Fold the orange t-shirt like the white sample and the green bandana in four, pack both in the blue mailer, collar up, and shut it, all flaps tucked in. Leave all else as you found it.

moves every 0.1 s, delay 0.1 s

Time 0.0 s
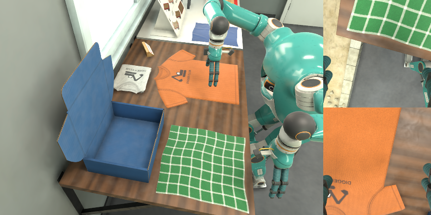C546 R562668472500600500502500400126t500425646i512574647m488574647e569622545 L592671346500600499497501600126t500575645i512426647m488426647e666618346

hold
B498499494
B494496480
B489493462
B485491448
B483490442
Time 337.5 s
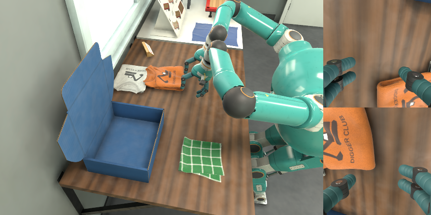C546 R544677484467594506592534483061t500460646i512539647m488538647e592624548 L538677453467594506407467517062t500540645i512461647m488461647e561620376

R500500500 B508467499
B507469499
B507472499
B507475499
B506477499
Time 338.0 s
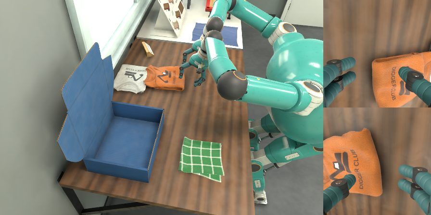C546 R544677502467594506592534482061t500460646i512539647m488538647e592624566 L537677472467594506407467518062t500540645i512461647m488461647e560620394

B505479499
B504482500
B504486500
B503489500
B502492500
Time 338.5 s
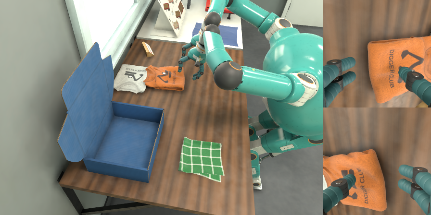C546 R543677514467594506592534482061t500460646i512539647m488538647e591624579 L537677483467594506407467518062t500540645i512461647m488461647e559620406

B501495500
hold
hold
R497502499500499499500t500501500i500499500 L499502498500499499500t500499500i500501500m500501500
R494504498500498499500 L498504498500498499500
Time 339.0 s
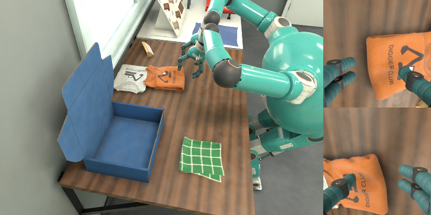C546 R543677515467594506592534482061t500460646i512539647m488538647e591624580 L537677485467594507407467518062t500540645i512461647m488461647e559620407

R491508497500497498500t500506499i500495499m500495499 L496507497500497498500t500493499i500505499m500505499
R488510496499496497500t500503500i500497500m500497500 L494510496499496497500t500497500i500503500m500503500
R488512497499496497500t500507499i500495499m500495499 L494512495499496497500t500493499i500505499m500505499
R489512498500496497500t500516497i500488498m500488498 L494512496500496497500t500485497i500513498m500513498
R490513498500496497500t500503500i500498500m500498500 L495512497500496497500t500498500i500502500m500502500
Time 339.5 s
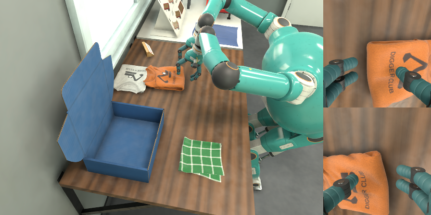C546 R538681514471595504595530487053t500465645i512535646m488535646e588627578 L534682483471596504405471513053t500535645i512465646m488465646e558622407

R491513498499496497500t500509498i500492499m500492499 L495513498499496497500t500491499i500508499m500508499
R493514499499496497500t500494502i500502501m500502501 L495514499499496497500t500505502i500498501m500498501
R494514500500496497500t500496501i500500501m500501501 L496514500500497497500t500503501
R495515500500498497500i500502501 L496515500500498498500m500498501
R496516500500499498500t500499501m500500501 L496516500500499498500t500501501i500499501
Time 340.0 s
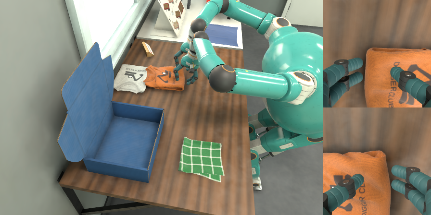C546 R534688513476597501597524494041t500471645i512529646m488529646e586632576 L532689482477597501403476506041t500529645i512471646m488471646e557626408

R496516501500499499500 L496516501500499498500
R496515501500499499500 L496515501
R497512501 L497512501
R497508500 L497508501
R498504500 L498503501500500500500
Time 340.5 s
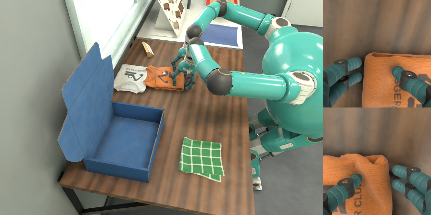C546 R531697513479598501598521496043t500470646i512530646m488529647e584637575 L530697482479598501402479504043t500530646i512470647m488470646e555631410

L499501500
Rt500500499
hold
Rt500502499i500498500m500498499 Lt500499500i500501500
R501500500t500505500i500497500m500496499 L501500500t500495499i500504499m500503500
R503500500500500501500t500502500e502495503 L503500500500500501500t500496500i500504500
R503500500500500502500t500506499i500494499m500494499 L503500500500500502500t500493498i500505499m500504499
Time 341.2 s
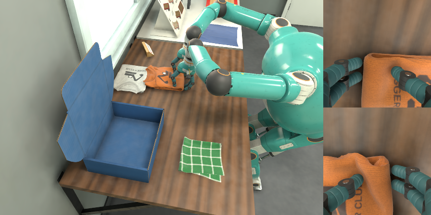C546 R531697513479598501598521496038t500472645i512528646m488527646e584637575 L530698482479598501402479504039t500528645i512472647m488471646e555631410

R503500500500500503500t500519494i500484496m500484496 L503500500500500503500t500483495i500513497m500513497
R503500500500500503500t500531487i500476492m500475492 L503500500500500503500t500472488i500522493m500522493
R503501500500500503500t500530486i500476491m500475491 L503500500500500503500t500470485i500525490m500525491
R503501500500500503500t500519491i500483494m500483494 L503500500501500503500t500480491i500518494m500518494
R503500500500500503500t500512496i500489497m500489497 L503500499501500503500t500489496i500511497m500510497
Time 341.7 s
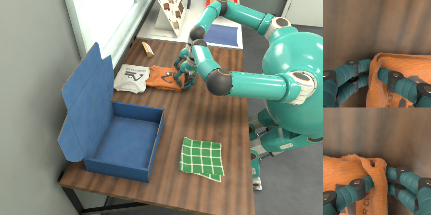C546 R533697513473596501596527496004t500490640i512513643m488511643e586636577 L531698482473596501404473504003t500508639i512488643m488487643e555630409

R504500500500500503500t500508498i500492499m500492498 L503501499500500504500t500493499i500508499m500507499e501496500
R503501500500500504500t500509497i500491498m500491497 L503501500500500504500e501495501
R504501500500500505500t500509497 L504500500500500505500
R504501500500500506500t500512495i500489496m500489496 L504500499500500505500t500490496i500510497m500510497
R503501500500500505500t500515493i500487495m500487495 L503501499500500505500t500489495i500511496
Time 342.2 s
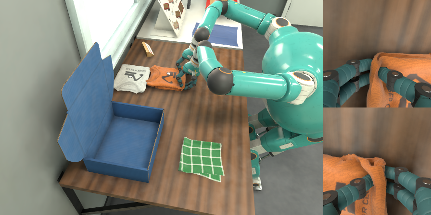C546 R534697513466594501594534496005t500489642i512512645m488511644e587635579 L533698482466594502406466504004t500509642i512488645m488487644e556629409

R502501500500500505500 L502501500500500505500t500489496
Rt500513494i500488496m500488496 Lt500491496i500509497m500509497
R501501500t500512495i500489496m500489496 L501500500500500501500t500492497i500508498m500507498
Rt500511496i500490497m500490497 Lt500495498i500506498m500506498
Rt500519490i500484493m500484493 Lt500488495i500511496m500511496
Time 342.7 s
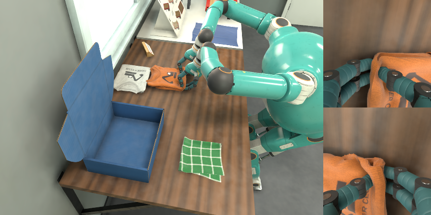C546 R535698513460592501592540496005t500489643i512512645m488510645e588635580 L534698482461592502408460504004t500509643i512488645m488487645e556629409

R500501500t500521489i500482492m500482492 Lt500485493i500514494m500513495
Rt500526485i500479490m500479489 L500501500t500477487i500520490m500520491
Rt500527484i500478489m500478488 Lt500475484i500523489m500523489
Lt500474484
Li500524488
hold
Lm500523489
hold
Lt500474483
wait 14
R500497500 L500497500
R500493500501500499500 L501492500
R500487500 L501486499500500499500
R500482499500500498500 L500482499500500498500
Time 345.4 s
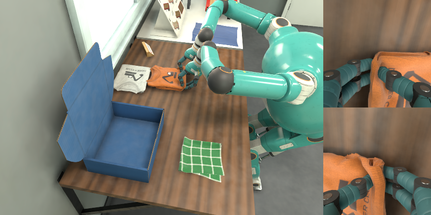C546 R535696513461592502592539496003t500490643i512511645m488510645e588635580 L534696482461592502408461504002t500508643i512488645m488489645e556628409

R499480500499500497500 L499481500500500497500
R498481500499500496500 L499481500500500496500
R497481500500500496500 L497481500499500495500
R495481500500500495500 L496481501499500495500
R494481501500500494500 L495482501500500495500
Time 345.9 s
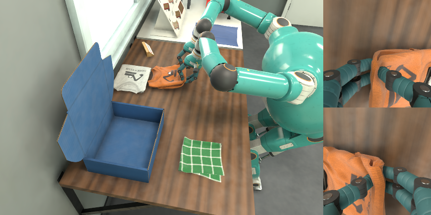C546 R535685513467594501594533496003t500490643i512511645m488510645e588630579 L533686482467595501406467504002t500508643i512488645m488489645e557624408

R493481502500500494500 L493482502500500495500
R491482501500500495500 L491482502500500494500
R491483501500500495500m500477488 L491483502499500494500e502492506
R492486501500500496500e498492491 L492486501499500496500
R494490502500500497500 L494490501500500498500
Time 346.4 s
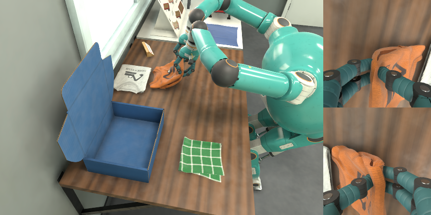C546 R531676514477597501597523496003t500490643i512511645m488510645e586627574 L529676483478597501403478504002t500508643i512488645m488489645e558621410

R497495501i500477489 L497495501
L499499500500500499500
hold
hold
L500500500
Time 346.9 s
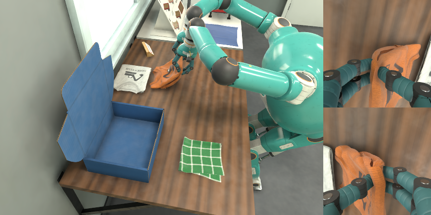C546 R530674514479598501598521496003t500490643i512511645m488510645e586625572 L528674483480598501402480504002t500508643i512488645m488489645e558620411

hold
R500499500 L500499500
R500494500e498504500 L500495500e499501500
R500487500e497505499 L500487500500500501500e498499500
R500481500e497501498 L500480500e499493500
R500475499500500501500e498494496 L500475500e501487501
R500473499e499492495 L500474500e501486501
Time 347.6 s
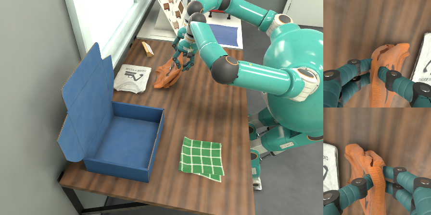C546 R529667514479598501598521496003t500490643i512511645m488510645e585626572 L528667483478598501402478504002t500508643i512488645m488489645e558619411

R500475500e500489496 L501475500e502485501
R500476500e502485496 L500476500500500501500e503482501
R501478500e503484496 L500478500e504481501
R501477500501500501500e503482496 L500477501e504479500
R500478500e504483496 L501478500e505480501
